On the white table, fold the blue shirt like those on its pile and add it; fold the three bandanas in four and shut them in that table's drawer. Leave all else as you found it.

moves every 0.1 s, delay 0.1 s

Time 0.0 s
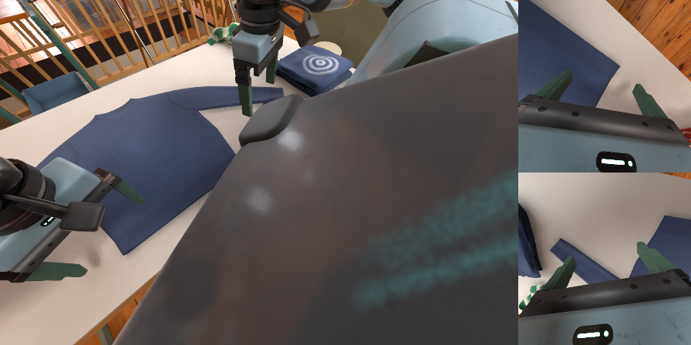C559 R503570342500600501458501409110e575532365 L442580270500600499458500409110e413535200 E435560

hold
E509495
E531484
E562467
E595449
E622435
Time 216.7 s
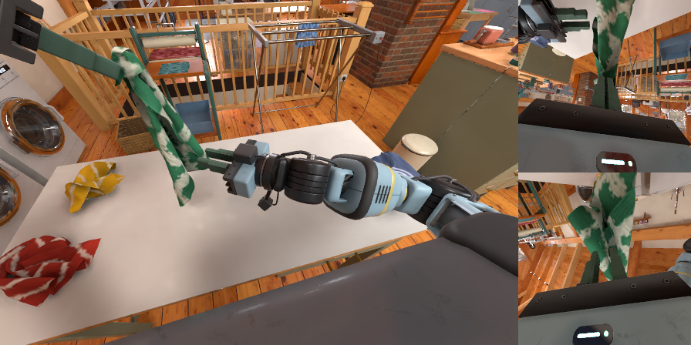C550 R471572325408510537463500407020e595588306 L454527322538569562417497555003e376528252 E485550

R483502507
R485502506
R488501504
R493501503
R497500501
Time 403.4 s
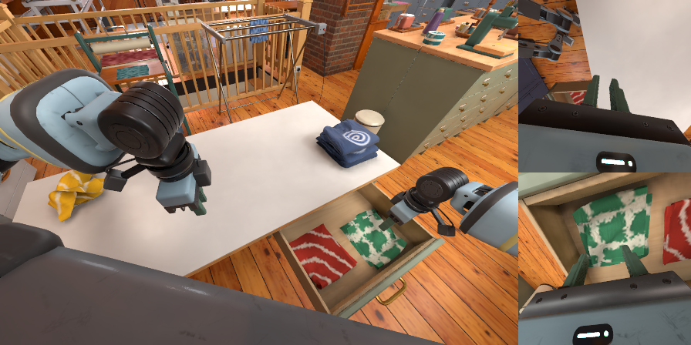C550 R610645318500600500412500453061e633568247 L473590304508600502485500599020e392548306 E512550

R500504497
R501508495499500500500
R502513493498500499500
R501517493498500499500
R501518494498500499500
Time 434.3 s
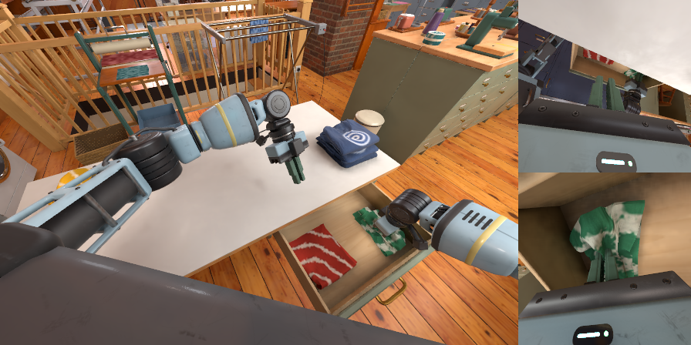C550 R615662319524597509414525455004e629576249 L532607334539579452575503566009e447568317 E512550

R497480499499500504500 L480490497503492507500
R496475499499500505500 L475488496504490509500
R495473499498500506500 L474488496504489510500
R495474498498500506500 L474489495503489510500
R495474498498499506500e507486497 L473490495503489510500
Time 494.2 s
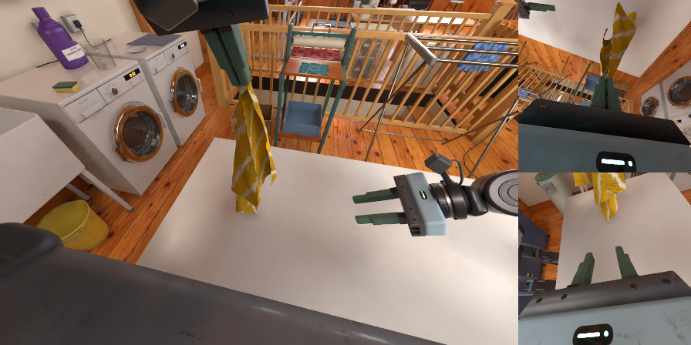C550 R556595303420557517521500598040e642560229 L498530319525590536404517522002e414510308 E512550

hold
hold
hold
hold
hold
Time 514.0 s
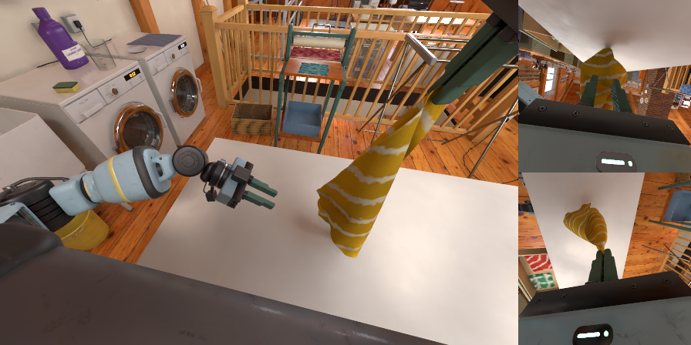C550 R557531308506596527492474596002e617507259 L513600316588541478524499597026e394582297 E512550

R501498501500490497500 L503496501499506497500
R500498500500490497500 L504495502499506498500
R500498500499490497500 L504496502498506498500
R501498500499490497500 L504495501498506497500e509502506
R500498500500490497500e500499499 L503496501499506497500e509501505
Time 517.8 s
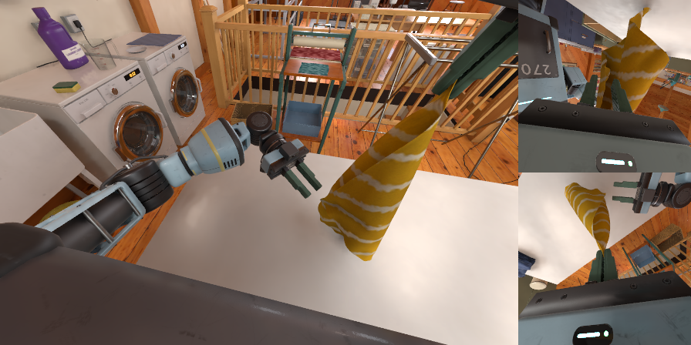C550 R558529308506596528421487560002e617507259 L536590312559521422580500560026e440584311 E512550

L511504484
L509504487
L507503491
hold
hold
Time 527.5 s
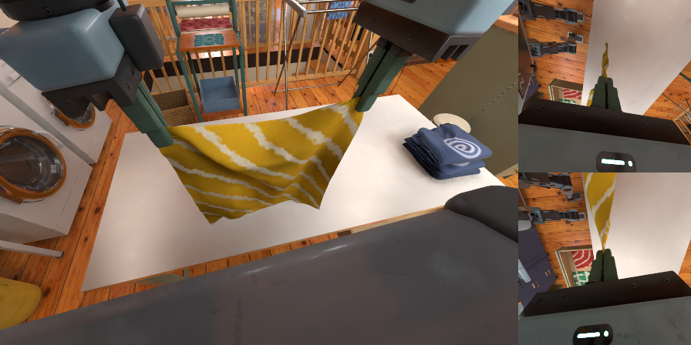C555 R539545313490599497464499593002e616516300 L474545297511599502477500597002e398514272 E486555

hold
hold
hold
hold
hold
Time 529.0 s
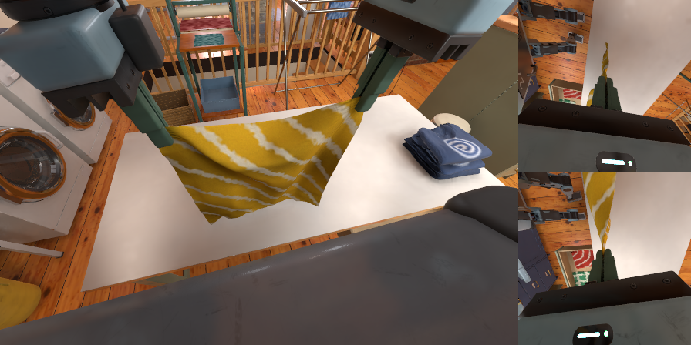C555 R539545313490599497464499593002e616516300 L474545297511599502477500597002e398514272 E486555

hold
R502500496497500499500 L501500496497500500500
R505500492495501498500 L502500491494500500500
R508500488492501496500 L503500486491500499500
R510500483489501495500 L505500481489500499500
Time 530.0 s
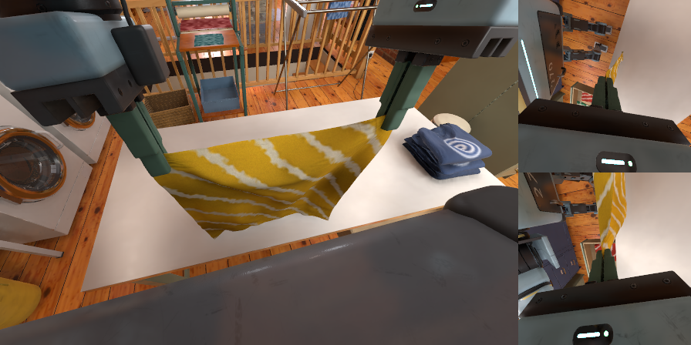C555 R545545300501595468467530589002e617517301 L476545283514595471477531592002e399519275 E486555

R506501479487500496500 L504502478487500497500e497508501
R506502477488500497500 L506502477488500497500e498507501
R507503476489500498500 L506503476489500497500e497509501
R506504478489500498500 L505504477489500497500e496511501
R504505482490500497500 L504504481490500498500e498511502
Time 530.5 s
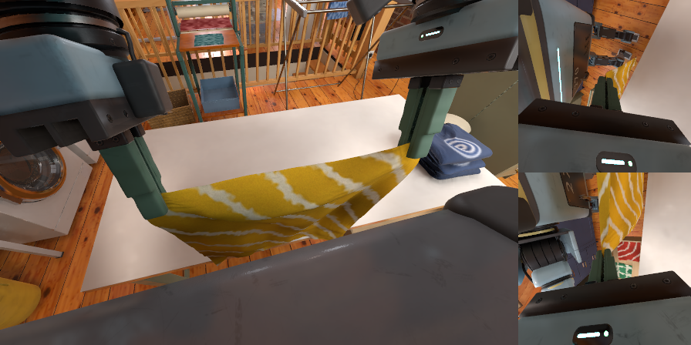C555 R548546289505586449469550581002e618519301 L479546272519586452479551583002e398522275 E486555

R502507489492500498500e502502499 L503507489492500498500e499510502
R501509496495500499500e502499498 L501510496495500499500
R500512499e502497497 L500513499
R500517500 L500517500
R500521500 L500521500
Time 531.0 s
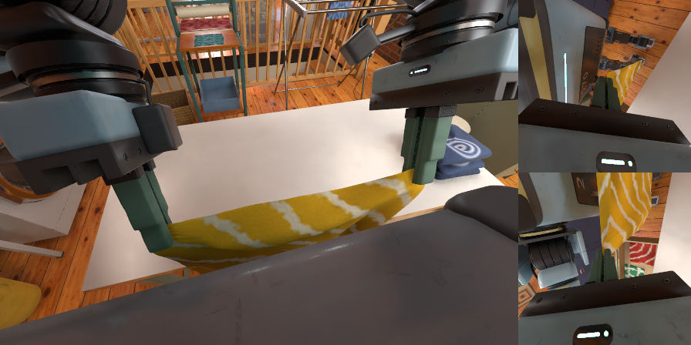C555 R550552283508579439471561574002e620521300 L480552266521579442481561577002e397529276 E486555

R500524500 L500523500
R500521501 L500521501
R500516501 L500516500
R500508500 L500508500
L500502500
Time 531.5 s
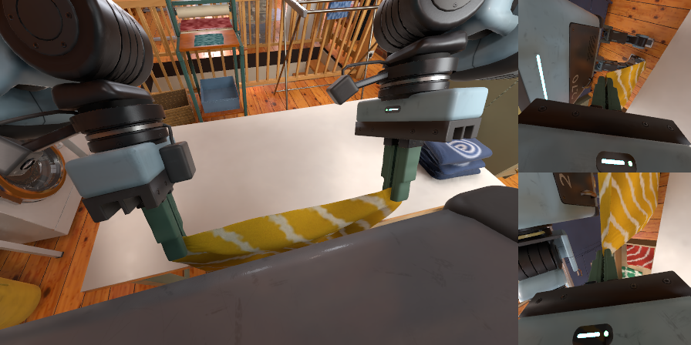C555 R550562284508579439471561574002e621525300 L480562266521579442481561577002e396535277 E486555

hold
R500500500
hold
hold
hold
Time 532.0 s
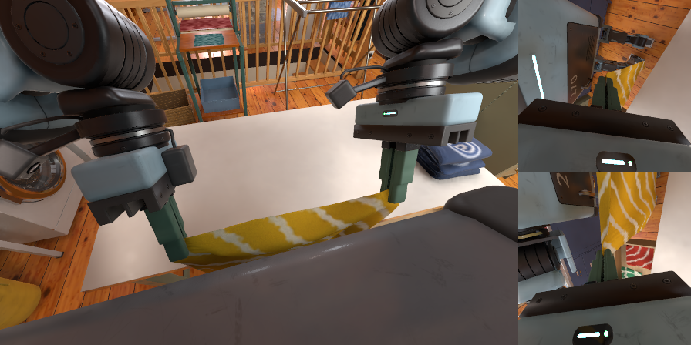C555 R550562284508579439471560574002e621525301 L480562266521579442481561577002e396534277 E486555

R499500506501500500500 L498500506
R497500512502500500500 L497500512502500500500
R495500519503500501500 L495500519503500500500e502495500
R494500525504500501500 L494500524504500501500
R493500527505500501500 L494500527505500501500
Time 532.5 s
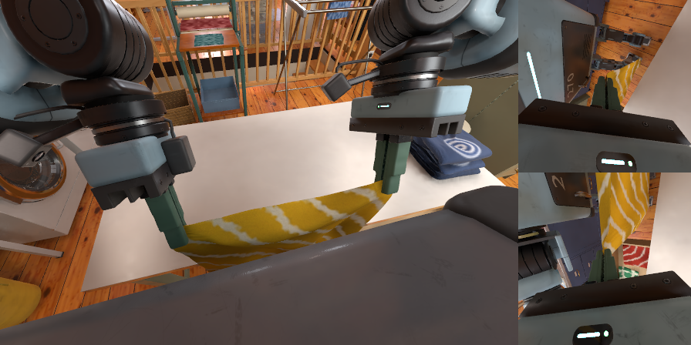C555 R548562290507581442470558576002e618525303 L478562273521581445481559579002e396534277 E486555

R493500527505500501500 L493500527505501501500
R493500526505500501500 L493500527505500501500
R494500526505500501500 L494500526504500501500
R494500526505500501500e490494505 L494500526504500501500
R493501527504500501500 L494501527505500501500e504495502
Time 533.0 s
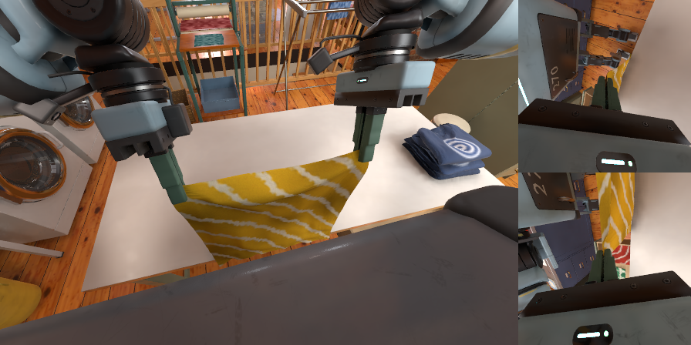C555 R545562305506586449469550581002e613523306 L475562288519586452480551583002e398533278 E486555

R493501527504500501500 L493501527504500502500e505493502
R493502527504500501500 L493502527504500502500
R493503527505500501500 L494503526504500501500
R494504526505500501500 L494504526504500501500e505495502
R494504525505500501500 L493504526505500501500e505489501
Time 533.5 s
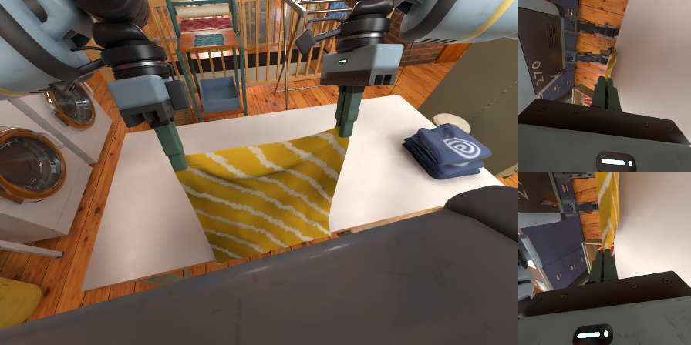C555 R541563320504590456469543585002e607523310 L471563302517589458479545587002e402531280 E486555

R494505525505500502500 L494505525505500501500e505491501
R494508525505500502500 L494508524505500501500
R494511525506500501500 L494511524506500501500
R494515523506500501500 L495515523506500501500
R494517521506501502500 L495516521506500502500
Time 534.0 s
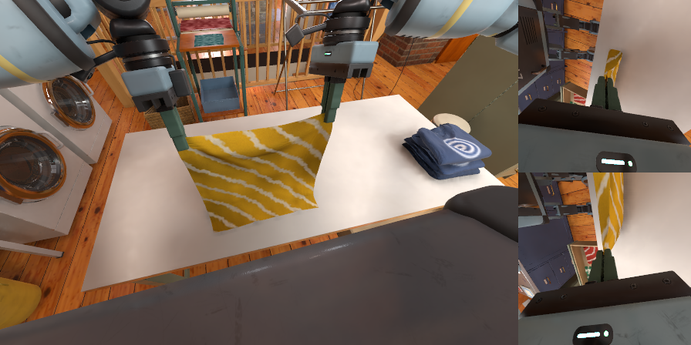C555 R537568333502593465467534588002e602524313 L468568316516593467478535591002e404530281 E486555

R495519519505501501500 L496518519505500502500
R496520518504500501500 L496520517504500501500
R496522516504500501500 L496523516504500500500e501508502
R496523515504500501500 L496523515504500501500e502507502
R496524513504500501500 L497523513504500501500e502507502
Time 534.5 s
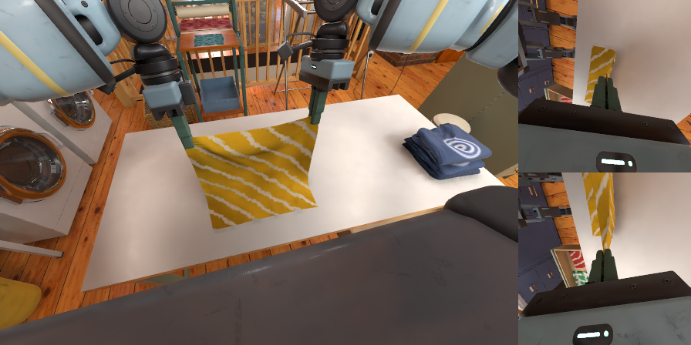C555 R535579343500596472467526591002e599529315 L465579326513596475477527594002e406534283 E486555

R497523513504500501500 L497524512504500501500
R497525512505500501500 L497525512505500501500
R497524511505500501500 L498524511505500501500
R498519508504500501500 L498520508
R499514505e499503501 L499514505503500500500
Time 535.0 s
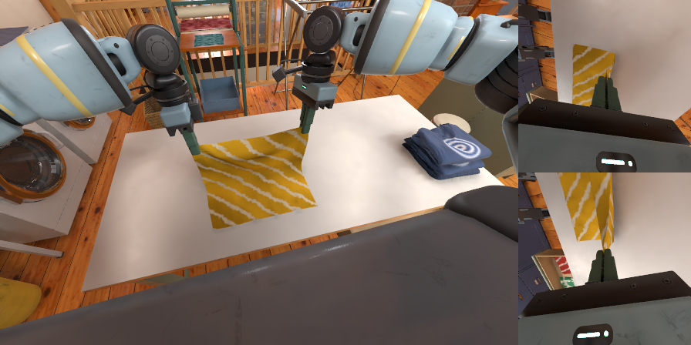C555 R533592350498598480467519592002e598534317 L464592332511598483477520595002e407540284 E486555

R500508502501500501500 L500507502
hold
R500499500
L500500500
hold
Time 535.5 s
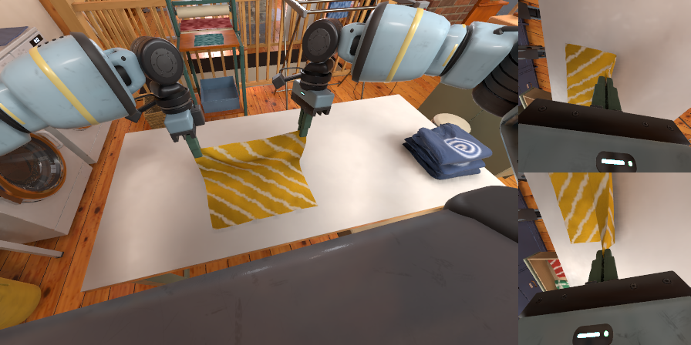C555 R533595350497598481467517593002e598534317 L464594333511598485477518596002e406541284 E486555

hold
hold
R500500500501500500500
hold
hold
hold
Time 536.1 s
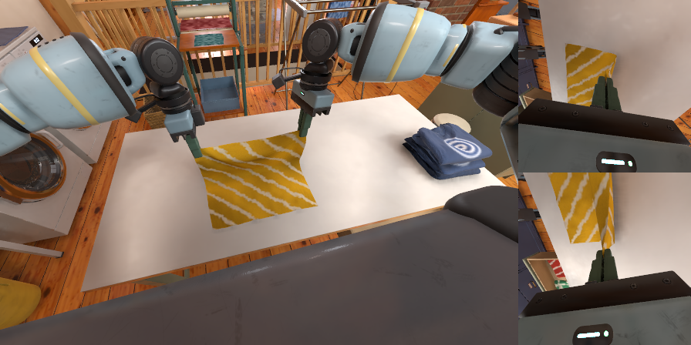C555 R533595350497598482467516593002e598534316 L463594333512598485477518596002e406541284 E486555

R500504503503500500500 L499504503503500502500
R500509506507500500500 L499509505506500504500
R501513503511500500500 L500513502509501505500
R502515498513500500500 L501515498512501505500
R504515488512500501500 L502515488512500505500e488497493
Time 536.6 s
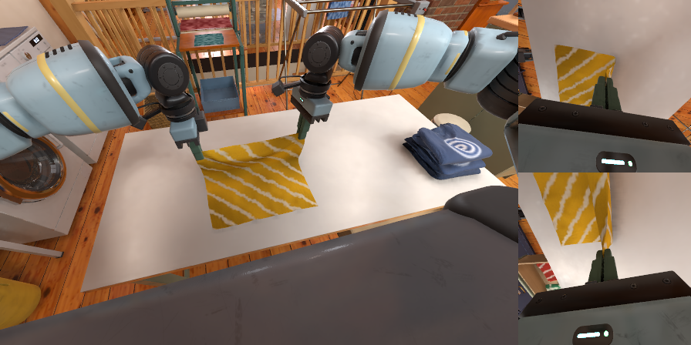C555 R533600351497600496466503594002e602535315 L463600334504600498477503597002e404541283 E486555

R505514480511500502500 L504514480511499503500
R506514479509500503500 L505513479509500502500
R505515480507500502500 L505515480507500502500
R505516482506500502500 L505516482506500502500
R505516482506500501500 L504516483506500501500
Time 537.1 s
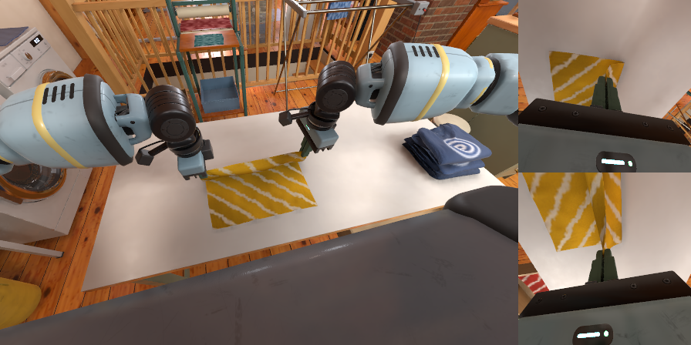C555 R536608341493599513466485593002e612538310 L466608324499599514476486596002e399542280 E486555

R505516482506500501500e511504493 L504515482507500501500
R504516482506500501500 L504515482507500501500
R504516482506500502500 L504516482505500502500
R505517482505500502500 L505516483505500502500
R505516483505500501500 L505515482505500501500
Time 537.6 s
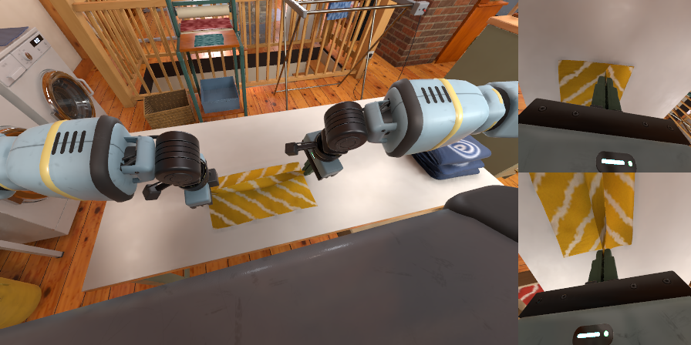C555 R539617331490597524467474591002e618543306 L468617314497597525477475594002e398547279 E486555

R505516482504500500500 L504515482504500501500e501508501
R504516482504500501500 L504516482504500501500e503507502
R504515483504500501500 L505515483504501501500
R504512486504500501500e504513495 L504512486504500501500
R503509490e505514495 L502509490503500501500
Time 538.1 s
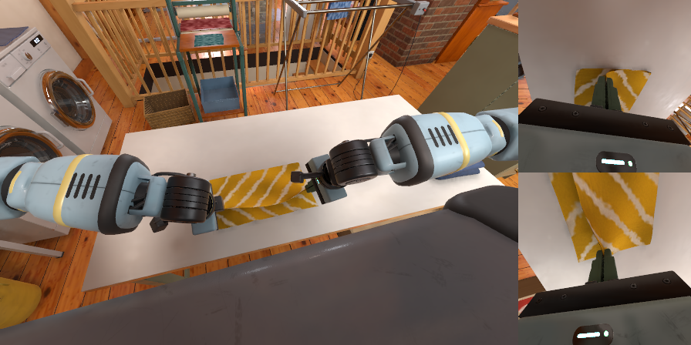C555 R540624322489594531467467589002e620548304 L470624305495595532478468592002e399551279 E486555

R502504495502500500500 L501504495
R500501499501500500500
hold
hold
hold
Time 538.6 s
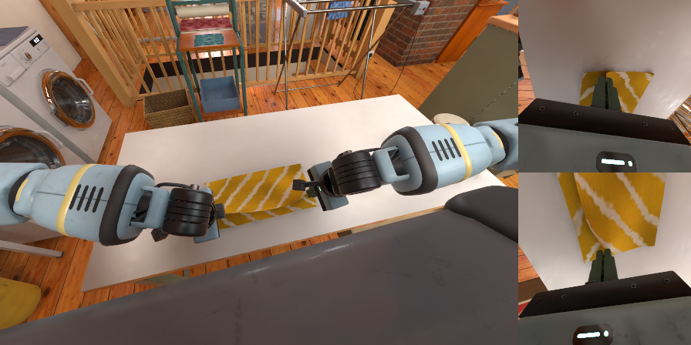C555 R541626320489594533468465588002e621551303 L471626303495594534478466591002e400552280 E486555

R501502496499497499500 L501502496498500499500
R502503492497494497500 L502504492497500499500
R503504491496492497500 L502505491496499499500
R503504492496492497500 L501504492496499499500
R502503495 L501502495498500499500
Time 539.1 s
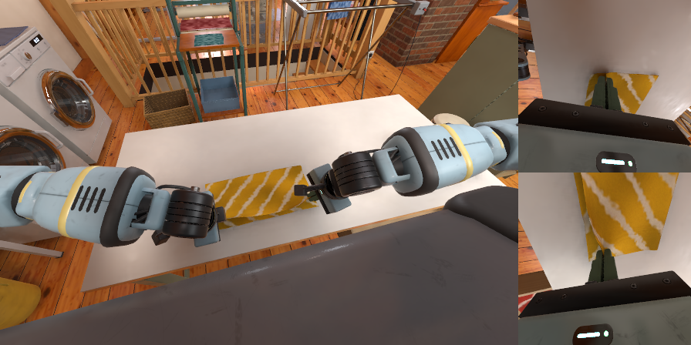C555 R542627317490596527457472586002e622551302 L472627300496596528476472593002e399554279 E486555

hold
hold
hold
R500500499500499500518 L500500500499500500518
hold
R500500499499499499500 L500500499
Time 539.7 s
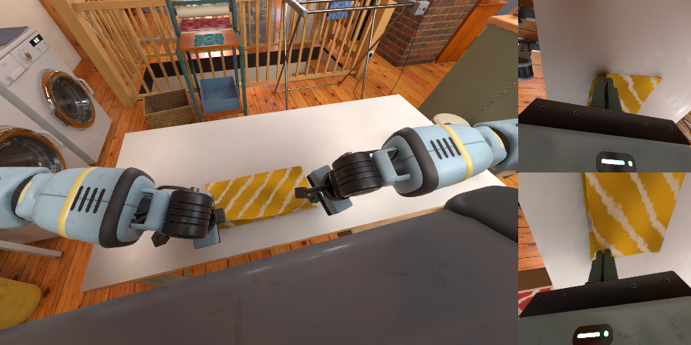C555 R542628316490596526456472585013e622551302 L472628299497596527477473593017e399554279 E486555

R500499499
R500499499 L500500499499500500500
R500500498500499500500 L500499499
R501500498499499499500 L501499499499500499500
hold
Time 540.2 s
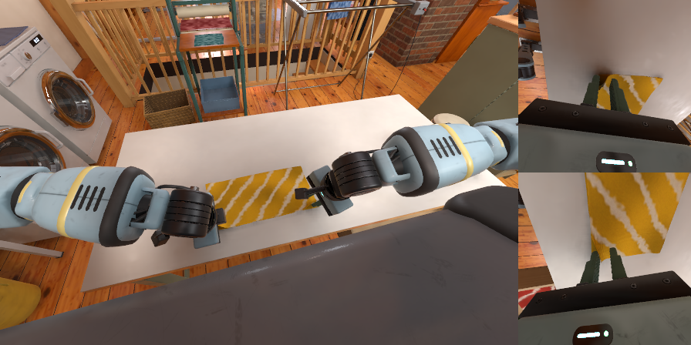C555 R542627315490596525454474585020e621550303 L472627298497596526477474594020e399554279 E486555

L500500499
hold
hold
hold
R500499496498499500500 L501499496497500500500
R501497492495498499500 L502497492494501499500
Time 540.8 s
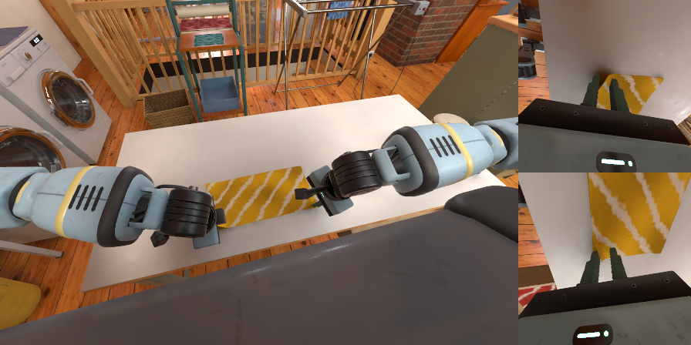C555 R543627315491597524454475585020e621550303 L472627298498597525476475594020e399554279 E486555

R503493489492497498500 L503493490492501498500
R503489488490497497500 L503490488490500498500
R502485492491495497500 L502486492491501499500
R501483497493494498500e498486502 L500484497493503499500e498488499
R500483500494493498500 L500483500494504499500e497486499
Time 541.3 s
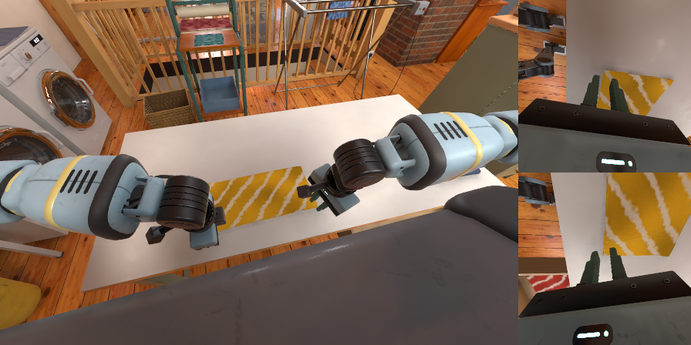C555 R544622310494599509447490584020e622545303 L473622293501599510478490597020e398550278 E486555

R499483501495492498500 L500483501495506499500
R499485502497491498500 L499485503496509500500
R499486502499490499500 L499486505498512501500
R499487502499489499500 L498487508499513501500
R498487503500488499500 L497487511499513501500
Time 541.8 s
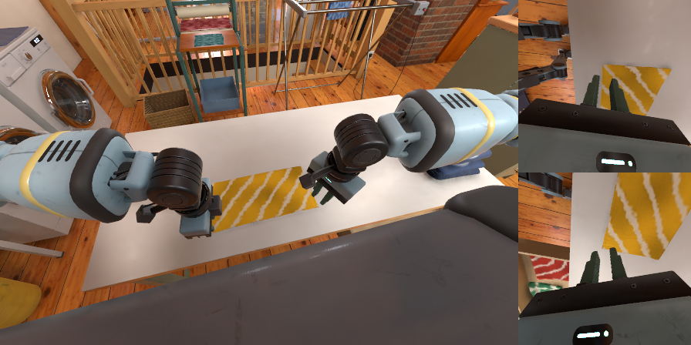C555 R543614311496600502433496574020e620541304 L473614295502600503494497600020e397545278 E486555

R497488505500488499500 L496488514498513501500
R497490505499489499500 L496490516498513501500
R497491506499489499500 L495491518499513501500
R496491506500489499500 L495491519499513501500
R496494505500492499500 L495494517499510501500
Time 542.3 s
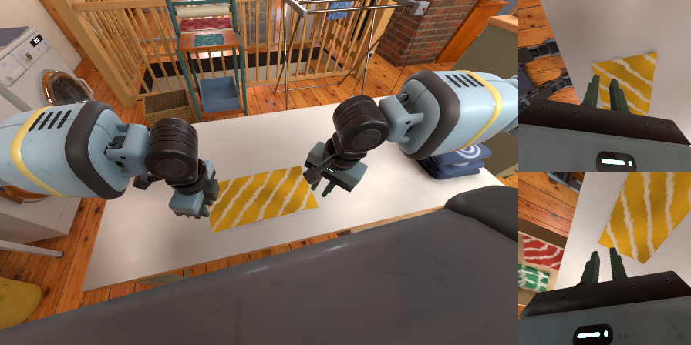C555 R542608314498600500418499558020e618538305 L471608303500600501519499598020e398542279 E486555

R498496503500494499500 L497497512500507501500
R499498502 L498498507500504500500
hold
hold
hold
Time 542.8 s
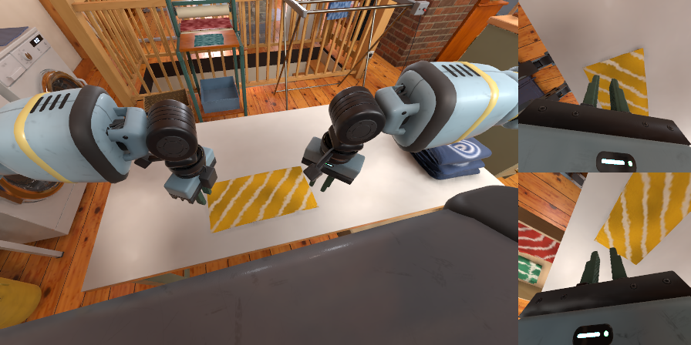C555 R541606315500600500414500552020e617538306 L469606308500600500529500596020e398541279 E486555

R499500500500497500540 L500501504500503500540
R499500499500494500540 L499501510500507500540
R497501499500491500540 L500501516500512500540e506497504
R494502499500489500532e492498505 L501501519500515500536
R492502498500488500500e490496506 L503502520500516500500
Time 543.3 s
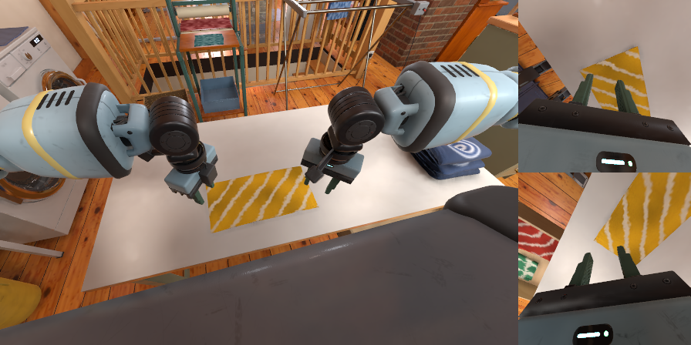C555 R540606315500600500409500542059e615537307 L469606313500600500541500591055e401540281 E486555

R490502498500488500500 L505502520500516500500
R488504497500487500500 L508504519500516500500
R487505497500487500500 L510505518500516500500
R486504497500488500500 L512504517500516500500
R485504496500488500500 L514504514500516500500
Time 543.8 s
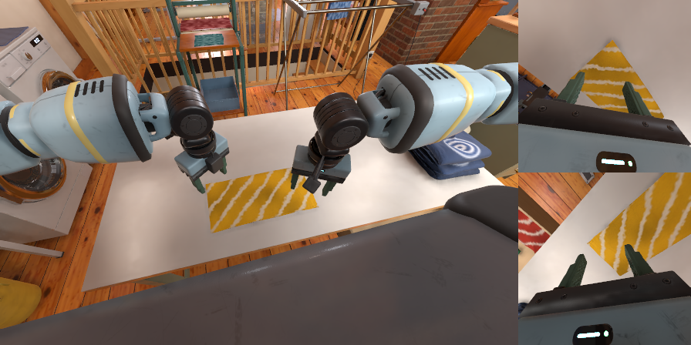C555 R533608313500600500402500519070e608538312 L473608324500600500567500574070e409543285 E486555

R484505496500488500500 L515505512500516499500
R482505496501488500500 L517505511500516499500
R477506494501488500500 L524506511500515499500
R471507493501489500500e468500513 L531506511499515499500
R467508493502490500500e464501514 L535508511498515499500
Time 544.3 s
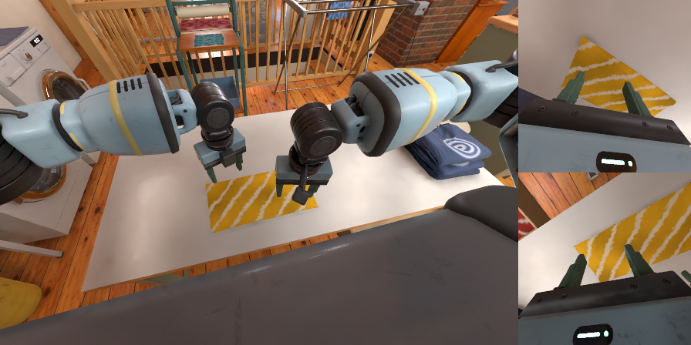C555 R523611311500600501400500497070e595539318 L484611330501600499586500551070e421546290 E486555

R466509493502489501500e462504512 L536509512499515499500e539507509
R471512494502489500500e468507509 L531512509499515499500e534508506
R478512497502490501500e475506505 L524512508499514499500e528507503
R488521498501494500500 L512522502499509500500
R495524502500497500500 L504523500500504500500
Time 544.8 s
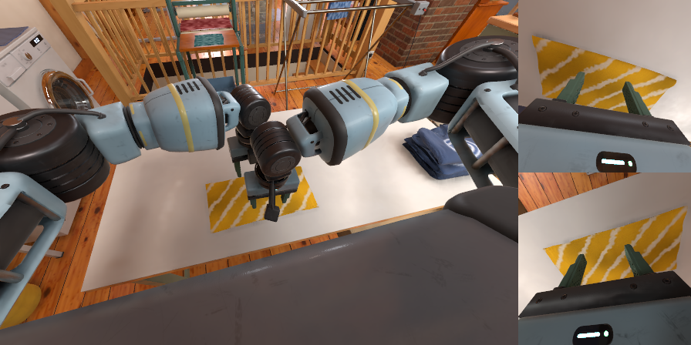C555 R507617308500600504403500478070e580542322 L500618335501600496597500526070e438551293 E486555

R499523502 L500523499
R500519502500500501500 L500519499
R500511501 L501511498
hold
hold
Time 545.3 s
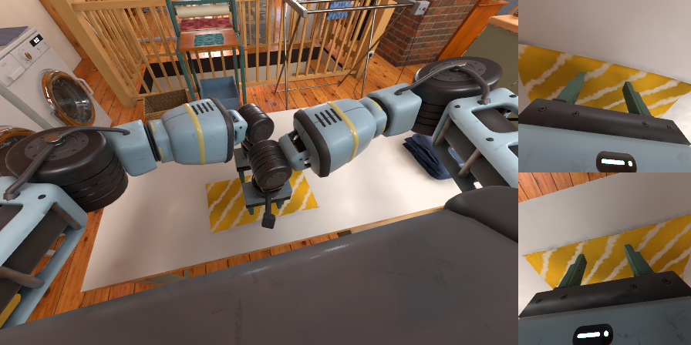C555 R507627308499600504403500476070e579547322 L501627334501600496597500524070e439556292 E486555

hold
R500503499 L500503501
R499508499 L501507502
R498511500 L502509502
R499510501 L502508501
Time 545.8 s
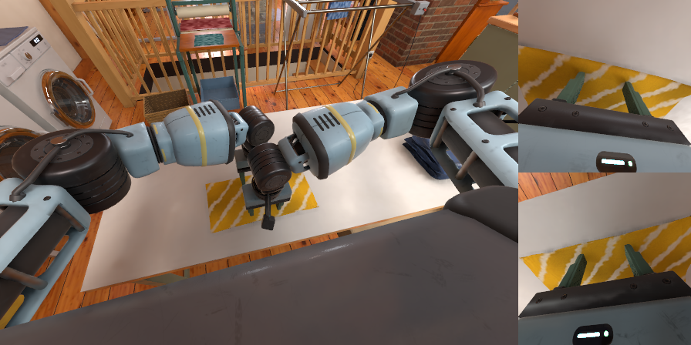C555 R506629308499600504403500476070e579549322 L501629335501600496597500524070e439557292 E486555

R499509500 L501507500
R500508500 L500508500
R500508500 L500507500
R500506500 L499505500
R500505500
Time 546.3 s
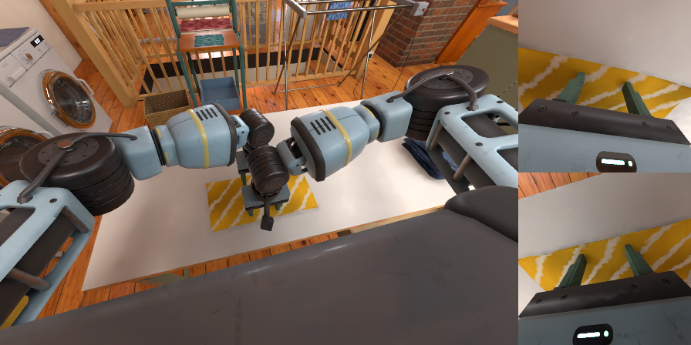C555 R506631309499600504403500476070e578550323 L501630336502600497597499524069e440558292 E486555

R500504500
L499504499
hold
R500503500 L499503500
hold
hold
L499504499
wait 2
R500504500500500500490 L499504500499500501490
R500504500500500500490 L499504500499500501490
